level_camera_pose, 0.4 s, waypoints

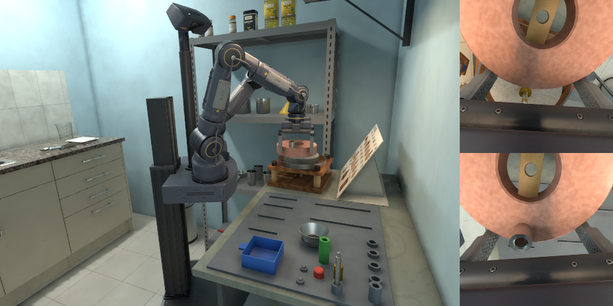R 258 282 1076, -2 100 -3, 96 1 -27, 110. L 299 282 1218, 0 100 3, -96 -1 28, 110. Base. Camera 503, -1 25 97, 100 5 0
R564570519498600497596501473110 L575570554500600503404499528110 B500500500

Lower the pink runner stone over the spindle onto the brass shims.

R573563536500600500596500472110 L582563564500600500404500529110
